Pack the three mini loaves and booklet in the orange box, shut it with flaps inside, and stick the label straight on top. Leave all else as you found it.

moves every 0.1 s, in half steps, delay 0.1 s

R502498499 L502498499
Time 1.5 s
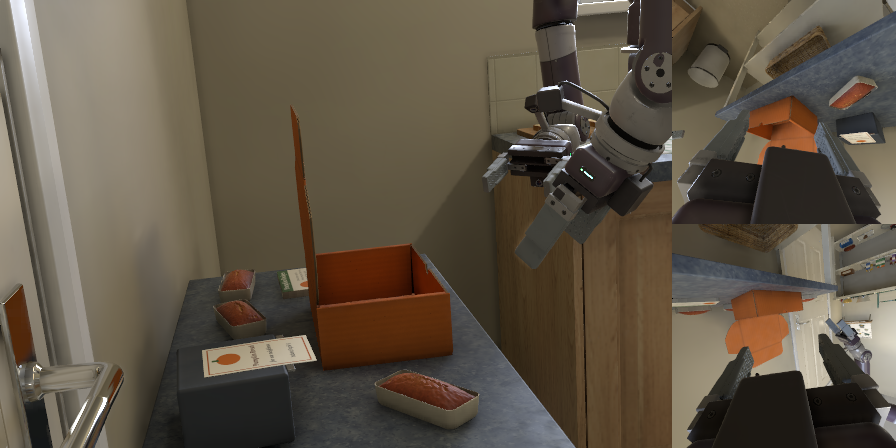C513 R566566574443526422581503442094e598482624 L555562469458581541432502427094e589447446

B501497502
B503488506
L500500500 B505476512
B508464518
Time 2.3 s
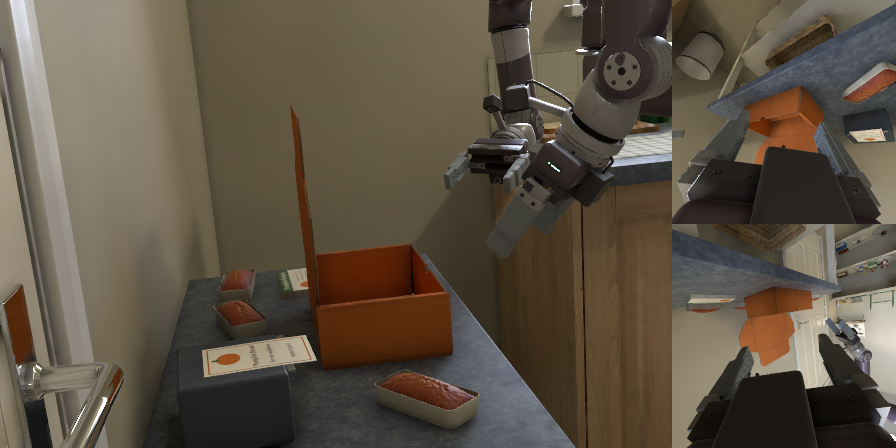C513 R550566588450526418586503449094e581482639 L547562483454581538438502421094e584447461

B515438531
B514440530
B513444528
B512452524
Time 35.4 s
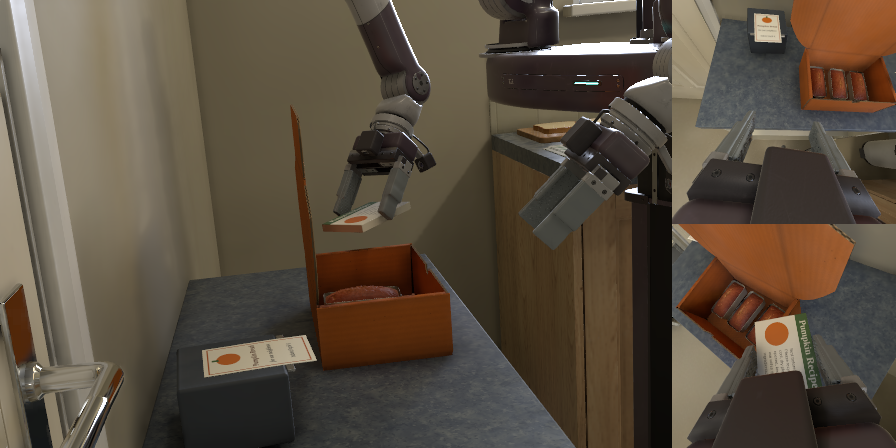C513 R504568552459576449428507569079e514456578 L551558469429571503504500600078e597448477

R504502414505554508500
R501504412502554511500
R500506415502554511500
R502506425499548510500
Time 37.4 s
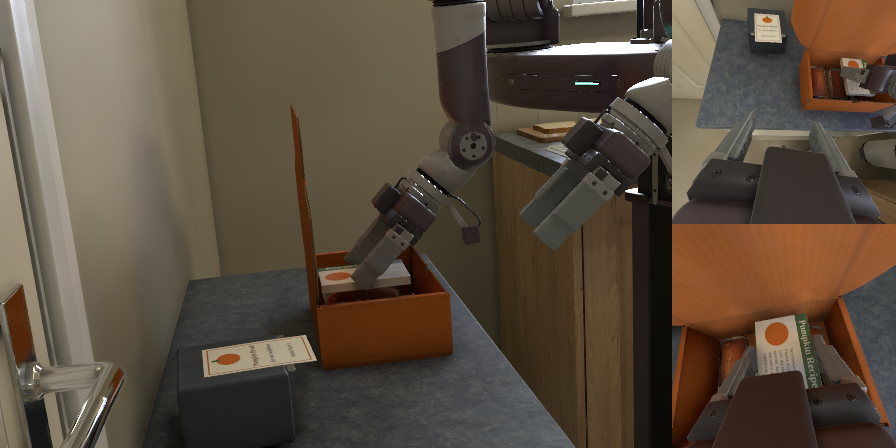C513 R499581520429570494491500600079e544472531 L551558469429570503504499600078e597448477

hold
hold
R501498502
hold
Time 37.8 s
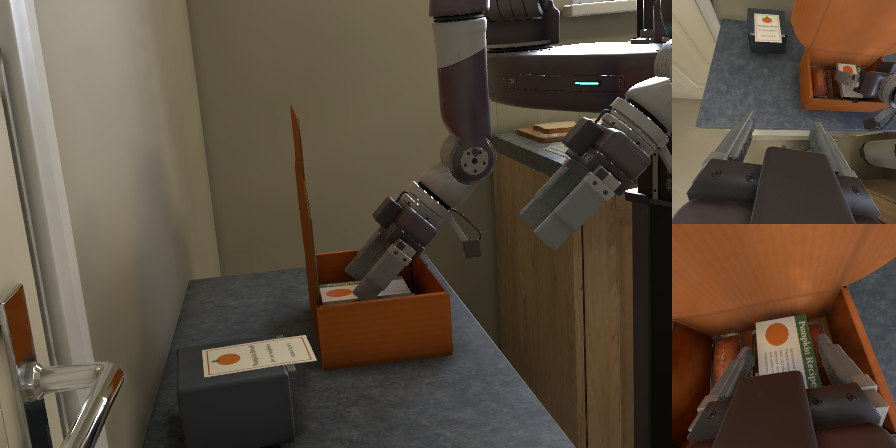C513 R499585520429570494491499600092e544476530 L551558469429570503504499600078e597448477

hold
hold
hold
R500498504
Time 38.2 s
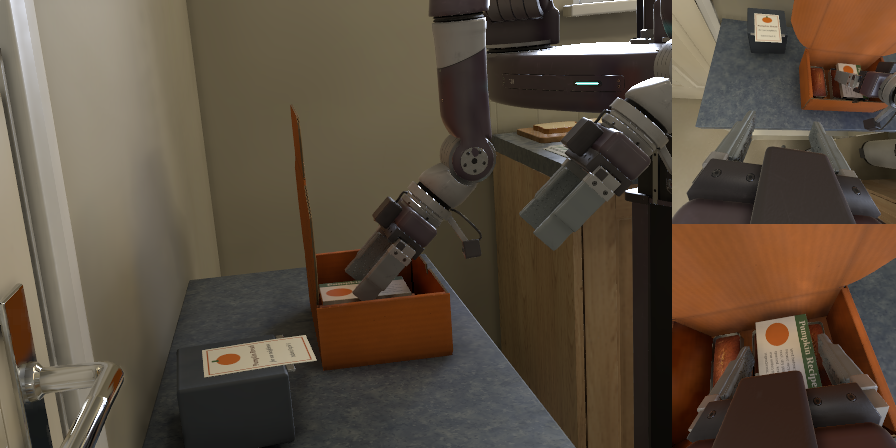C513 R499585520429571494491499600092e543476530 L551558469429570503504499600078e597448477

hold
hold
hold
R502496503
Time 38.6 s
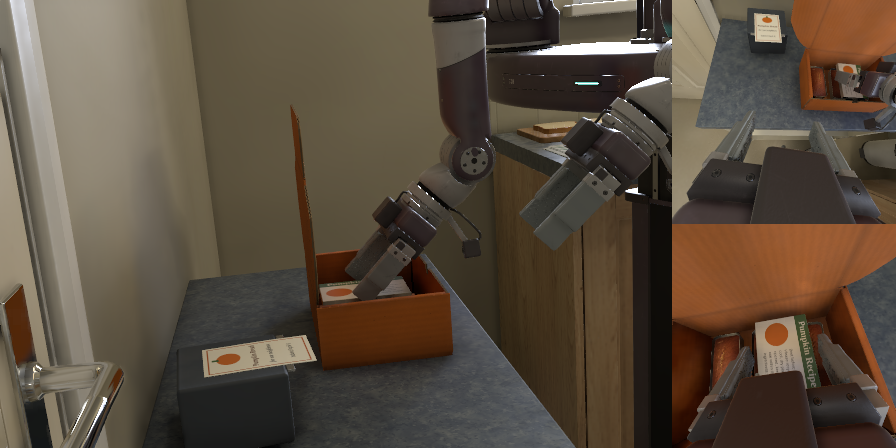C513 R499585520429571494491499600092e543476530 L551558469429570503504499600078e597448477

R505484504
R511470502
R517454504500498500500
R519444507500494500500
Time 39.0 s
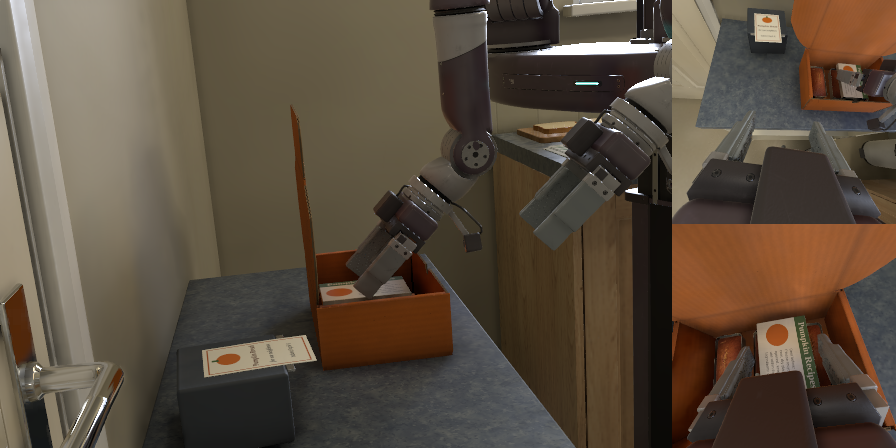C513 R500582521429571494491500600092e544473530 L551558469429570503504499600078e597448477

R511448517501486497500
R501460531502476496500
R487466561502464496500
R481466588501456494486
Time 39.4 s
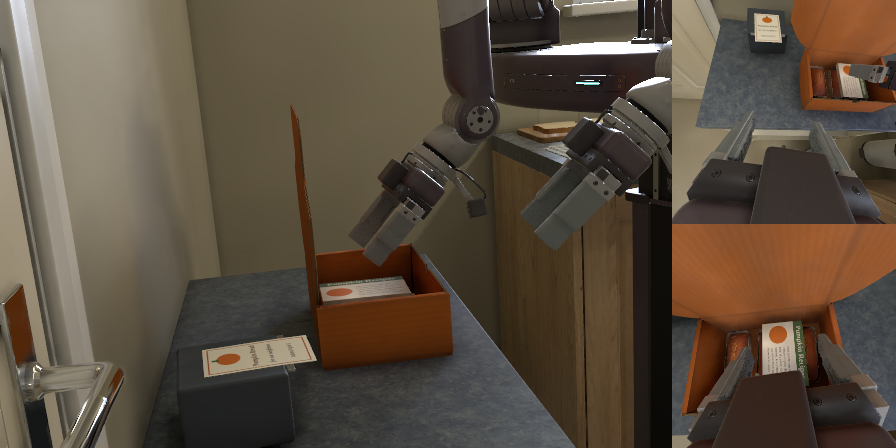C513 R503572523431572487480499598092e544462535 L551558469429570503504499600078e597448477

R480464610501450494500
R487466620500448496500
R497466621496450498500
R504466618493452500500
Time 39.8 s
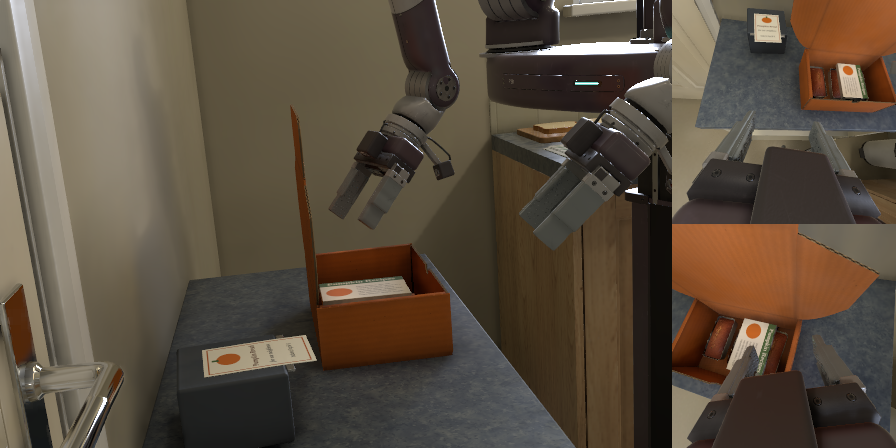C513 R499565544442574466448499585078e525454559 L551558469429570503504499600078e597448476

R508470609492456503500
R509476596493462504500
R506482572496472505500
R504490547499482506500
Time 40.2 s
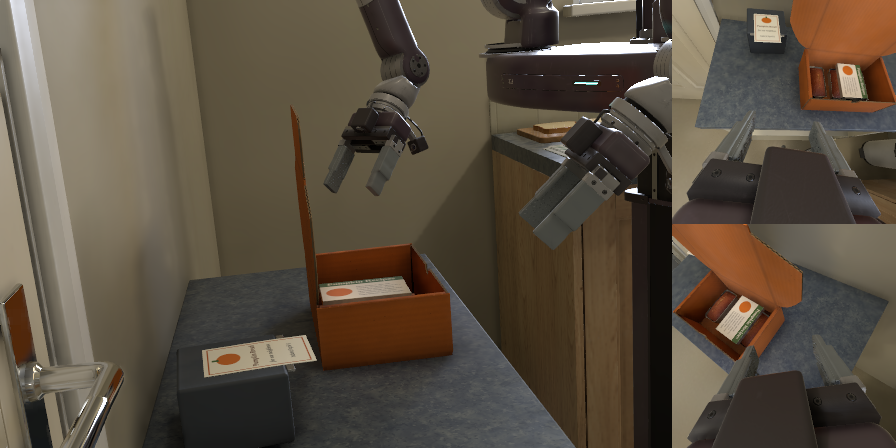C513 R500559566455572446424501565078e515449598 L551557469429570503504499600078e597448476

R502496522
hold
hold
hold
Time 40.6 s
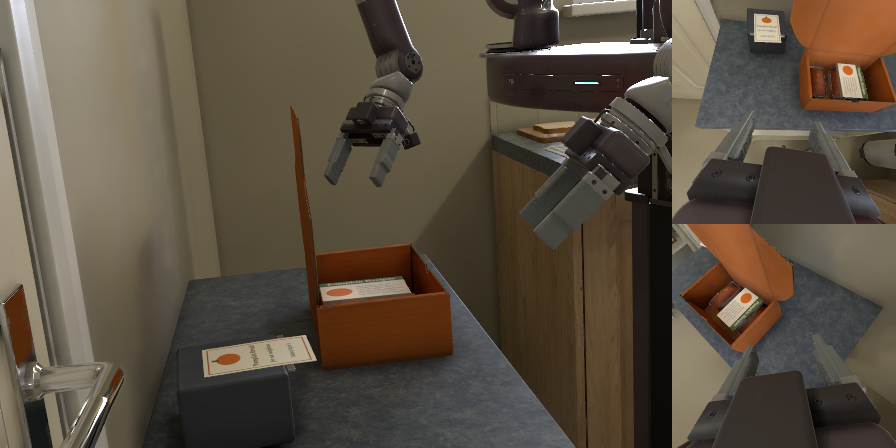C513 R501557573458570442419500558078e516449609 L551557469429570503504499600078e597448477

R501498502
hold
B499503496
B497513484
B493526467
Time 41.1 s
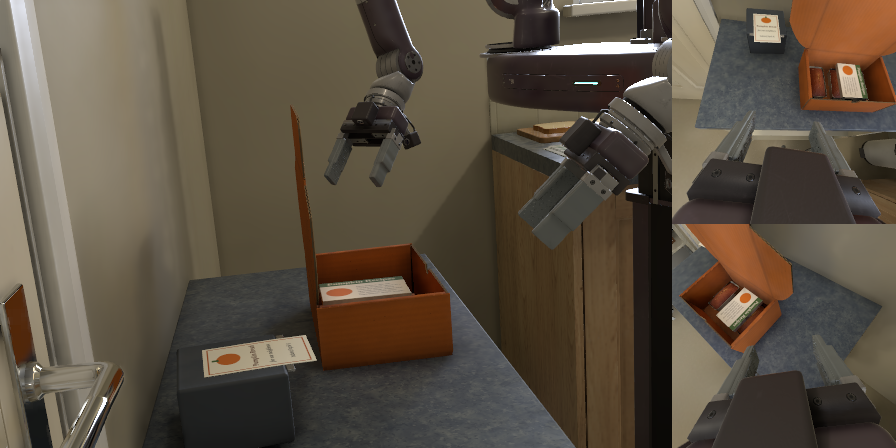C513 R501557573458570443420500559078e516448609 L550557469429571503505500600078e597448476

B491539451
B489548440
B488554433
B488554431
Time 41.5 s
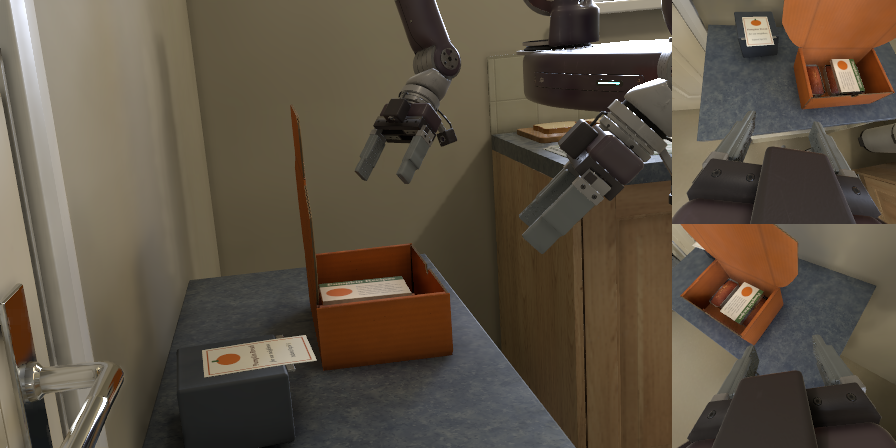C513 R515557575450570450429500571078e532448608 L548557465430570514519500598078e596448466

B489550436
B490543445
B492531460
B496518477
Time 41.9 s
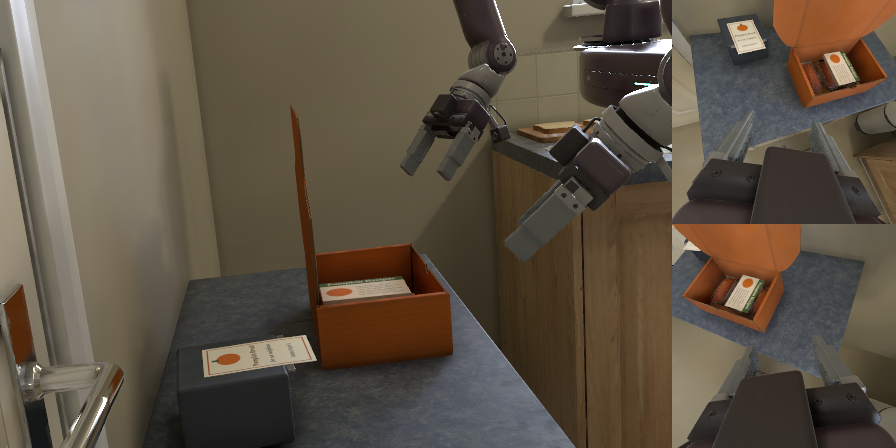C513 R531557574442570459443500582078e555448605 L545558460434570526536499593078e592448454

hold
hold
hold
hold
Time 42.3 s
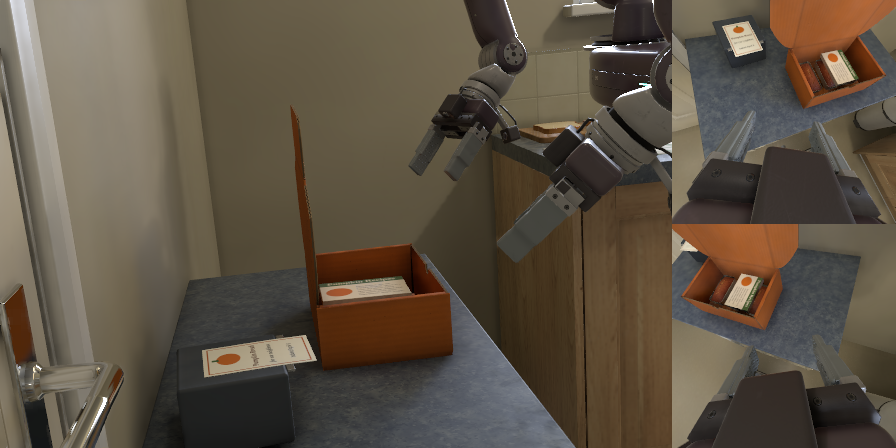C513 R532557575441570461445500583078e560449603 L544557461435571527538500592078e590448451

hold
hold
hold
hold
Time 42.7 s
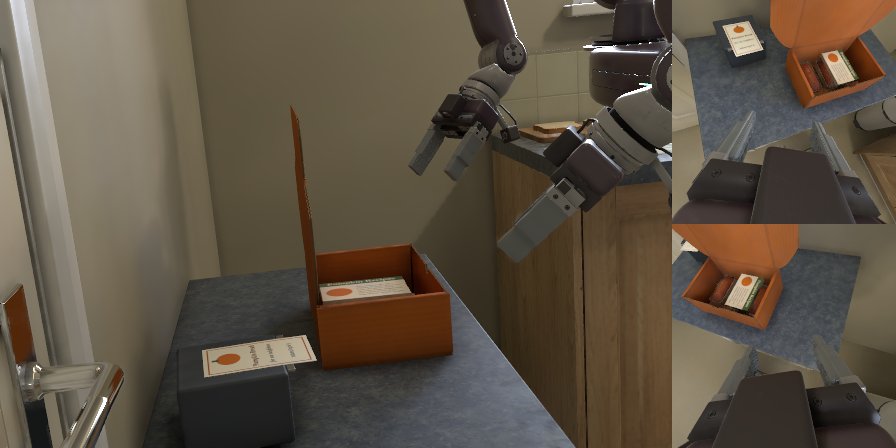C513 R533557575441570461445500583078e559448603 L544558460435570528538499592078e590448451

hold
R494488494499496503500 L494496502500504500500
R484472486499488506460 L486494500500510500500
R468448473498478511460 L469490501501518502500
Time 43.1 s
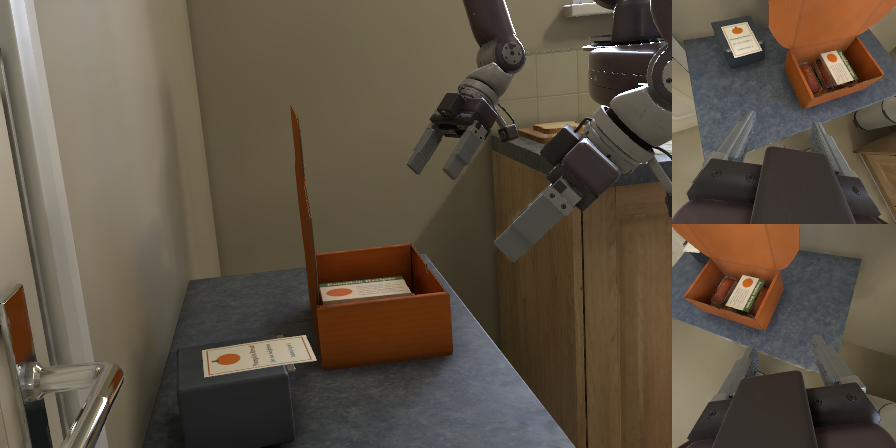C513 R532556574441570459443499582078e559448603 L543557461435571529540500592078e590448451

R452428462497468514460 L452486502501528502500
R434414449497458514462 L434480504501538502500
R421406439499452513500 L418474505498548501482
R416408432499452510500 L409468506497554499500
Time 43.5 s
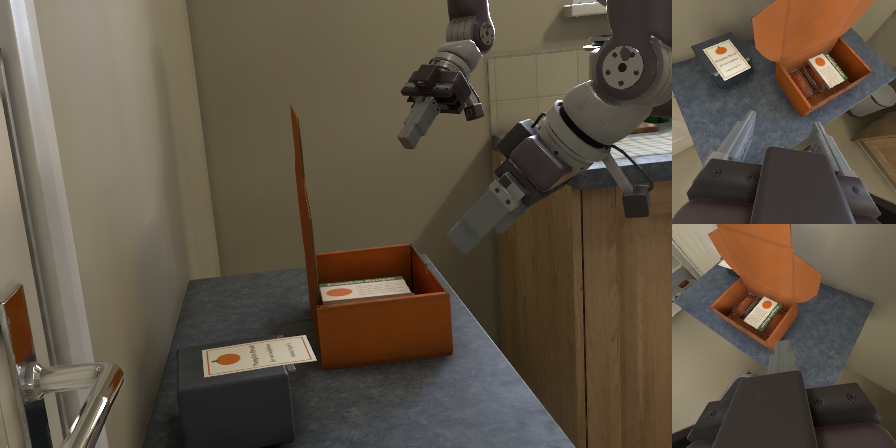C513 R520541565447564444425495566000e561437596 L531554461443570543560500580077e583448449

R413412430500454507500 L404466506494556499500
R413418427503456505500 L404464506493556497500
R414424422505460504500 L404464506491556496500
R415434412507464503500 L413468506488554496500
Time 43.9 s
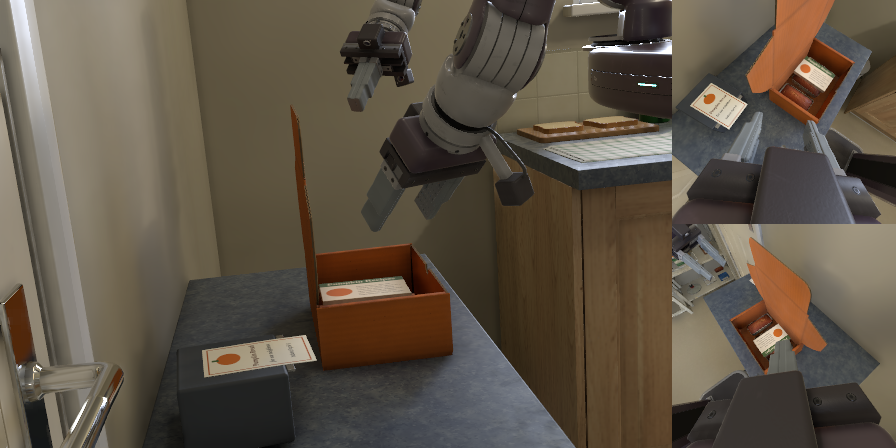C513 R502523550465564431408490538000e560429584 L511547463465573559587501550060e569449448

R415446405508468502500 L422472507487548494500
R421462394512470500500 L433476507487540494500
R428478387513472499500 L449482506491530496500
R441504381516474495500 L468486506492520498500
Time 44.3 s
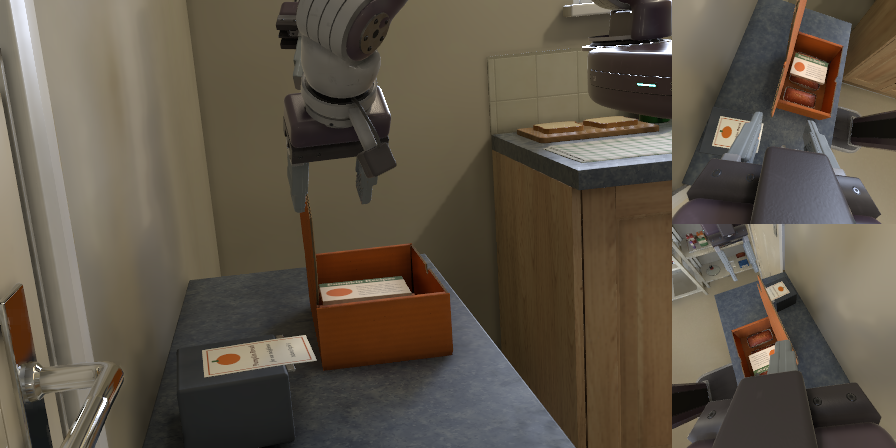C513 R485514529482569430402489514000e553432573 L494542464489579560598499518060e556457450

R453526378516476492500 L482490505496512500500
R471546388517478489500 L492494503498506501500
R485556403514482489500
R495548432511488491500
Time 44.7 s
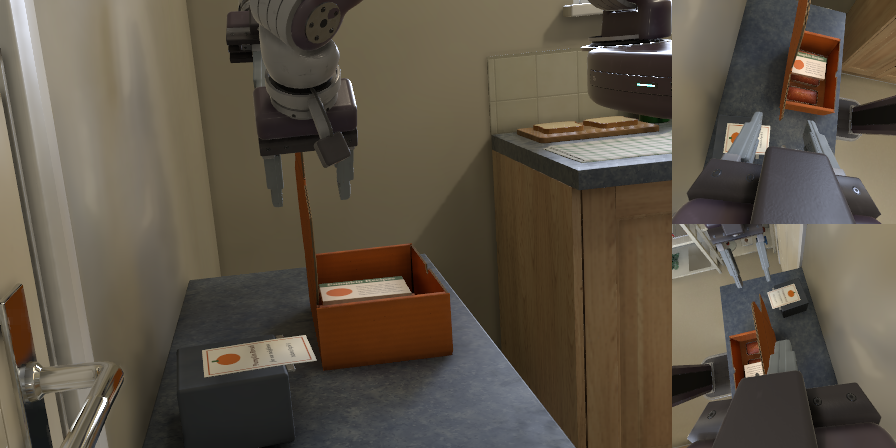C513 R476520506500579438400496495000e541450558 L490541464495581558599499510060e552462452

R501534461507492496500
R505516485
R505504497
hold
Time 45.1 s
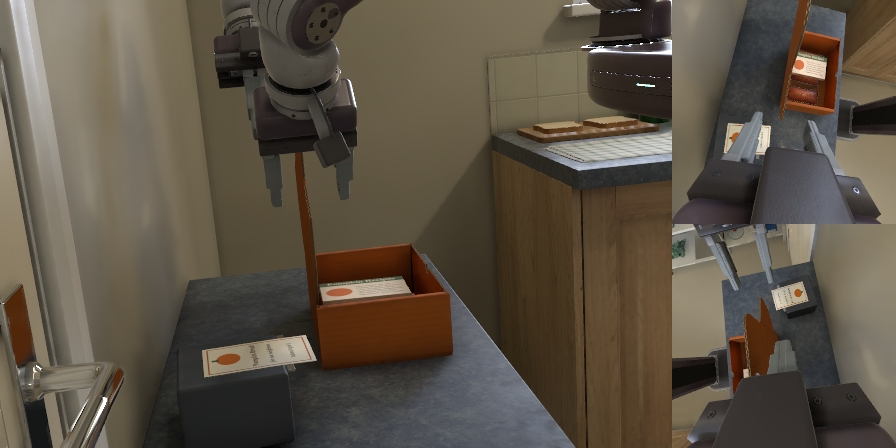C513 R475527498506581442400500490000e537464551 L490541464494581558599499510060e552462452

hold
L501506509
L499516517
L497530528
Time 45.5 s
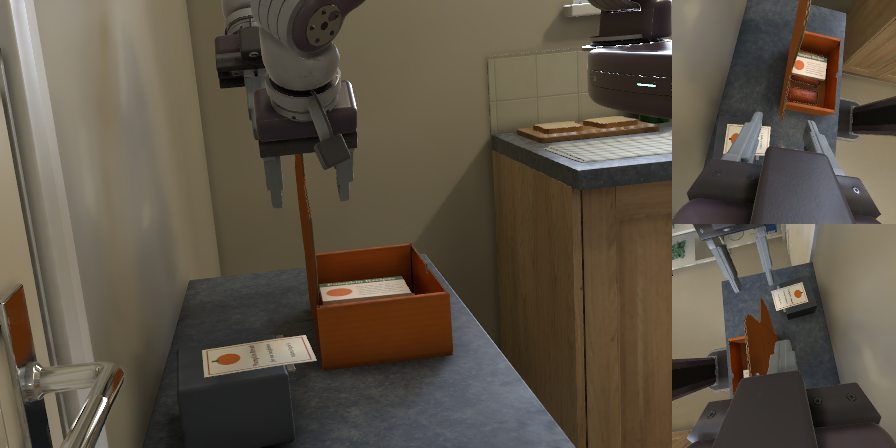C513 R476527498505581442400500490000e537463551 L490542465494581559599499510060e551462452

L495542537
L497546540
L498542537
L500532526
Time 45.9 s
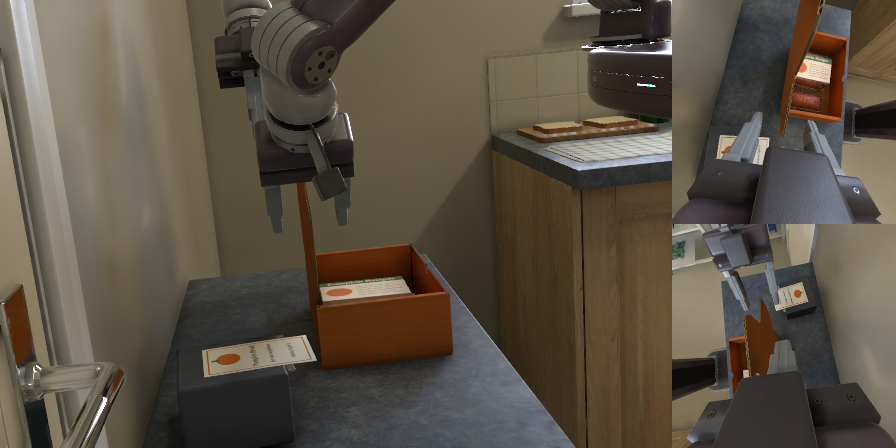C513 R476527498505581442400500490000e537463551 L489551472495581559599499510060e549467455

L500522519
hold
hold
L503498501
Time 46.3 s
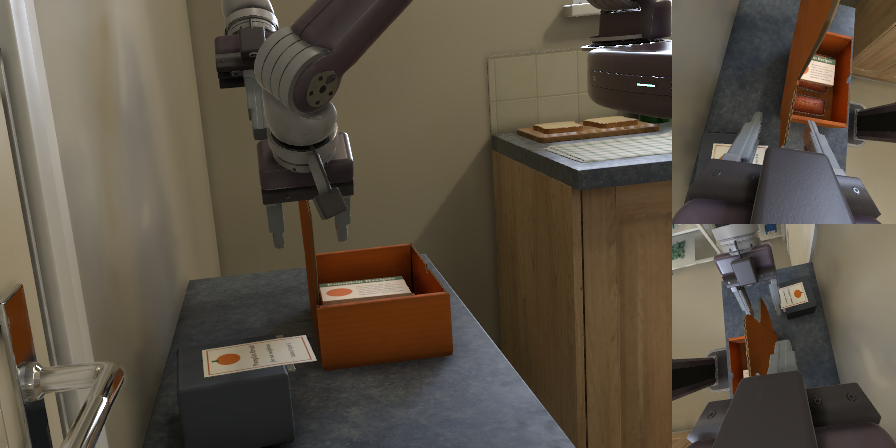C513 R476527498505581442400500490000e537463551 L489555475494581558599499510060e548470457

L504498502500502500460
L504498502500502500460
L501498502498500501460
L501498502498500501480
L503498501500500500500
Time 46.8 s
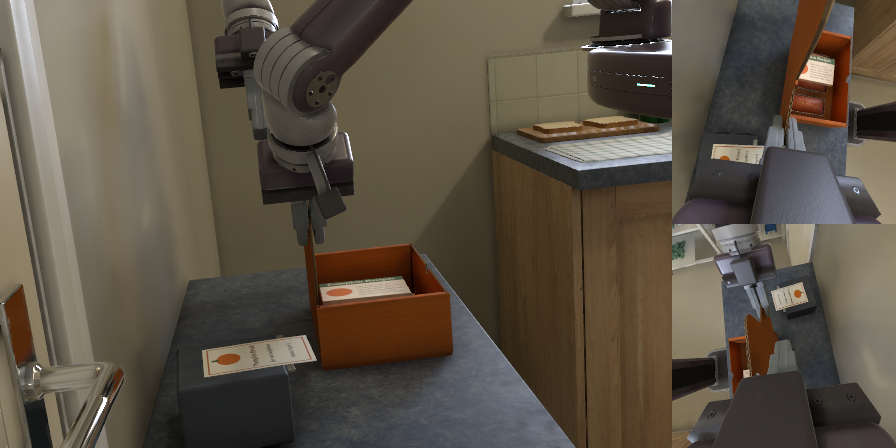C513 R476527498505581442400500490000e537463551 L489555475495581558600500510007e548470457

hold
hold
hold
R514498503
R528498503499500498500
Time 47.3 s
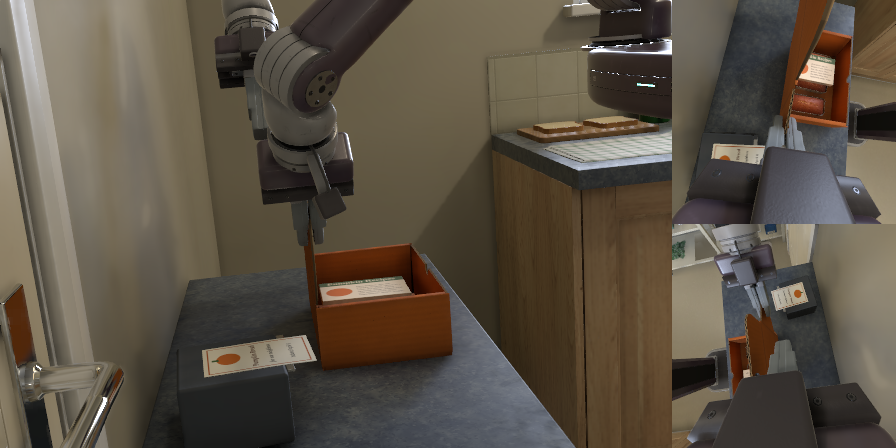C513 R476527498505581442400500490000e537463551 L489555475495581558600499510007e548470457

R545496504
R561498506
R569504508
R569510508
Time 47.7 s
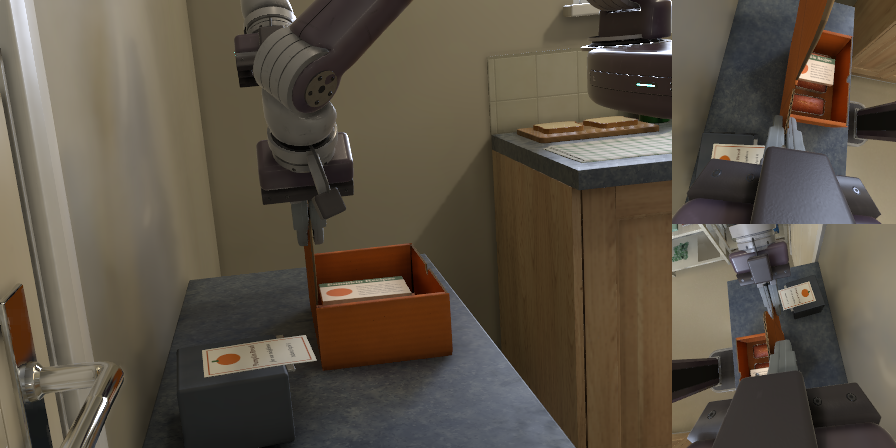C513 R483527498505580441400500491000e541453552 L489555475495581558600499509007e548470457

R565526508
R558544508 L500496500
R544560510
R530566509
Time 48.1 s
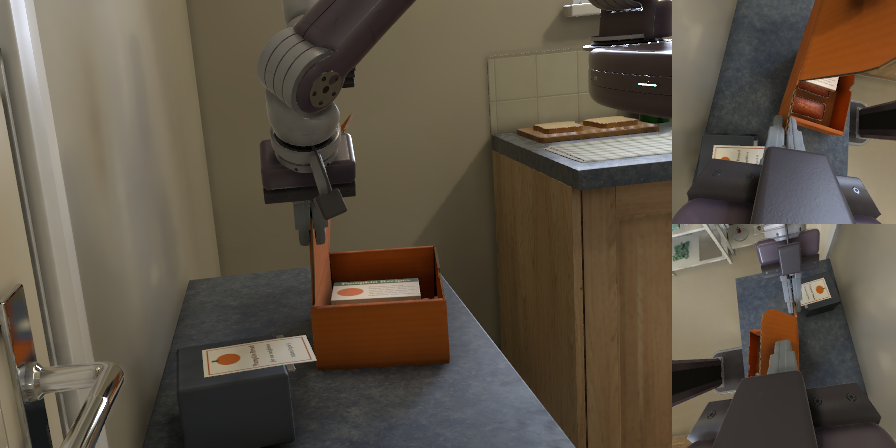C513 R496531499504580440400499491000e546445552 L489555476494581558600501508007e548470457

R517556508
R510542508
R507524515
R501504528
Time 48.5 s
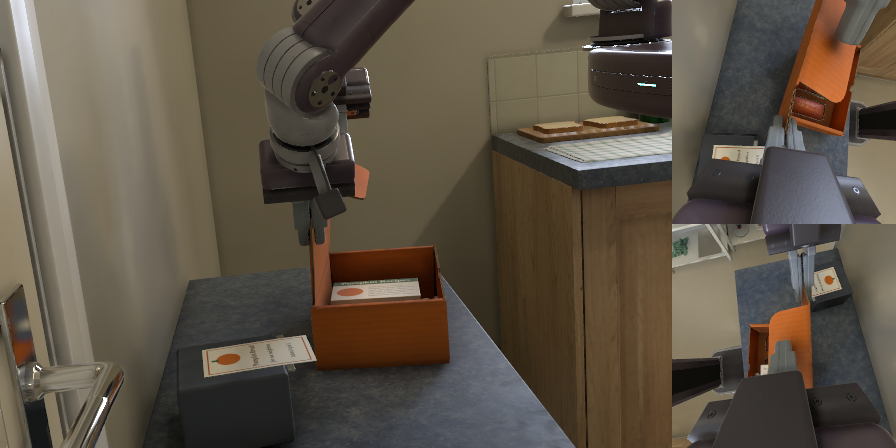C513 R499541500505580441400499491000e545448551 L489555476494581558600501509007e548470457

R496486553
R492474576
R490468592
R484464598
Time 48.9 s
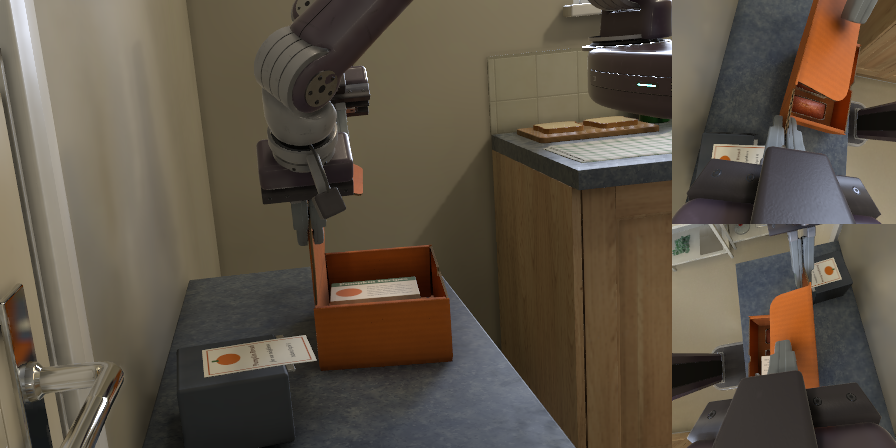C513 R498539509506581441400500491000e545446556 L489555475495581558600500510007e548470457

R476464596
R468462594
R465466594
R462476593502498499540
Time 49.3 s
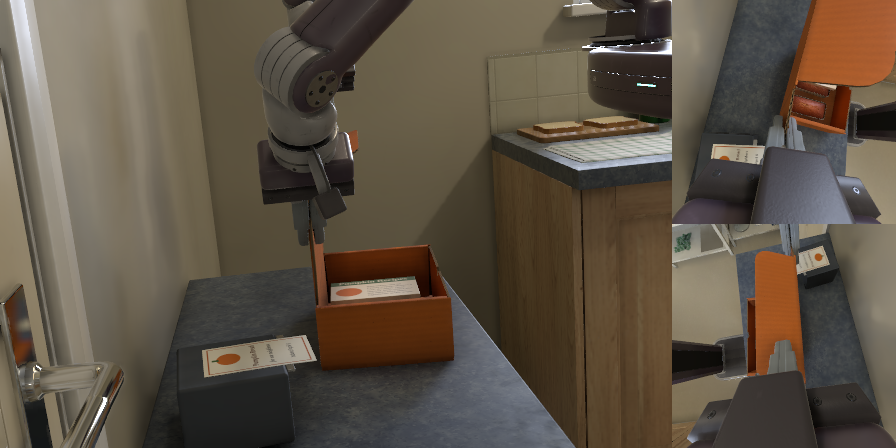C513 R494532528506580441400500491000e545443567 L489555475495581559600499510007e548470457

R461500591502498499540
R464524589500500500540
R466538584500500500536
R470540572
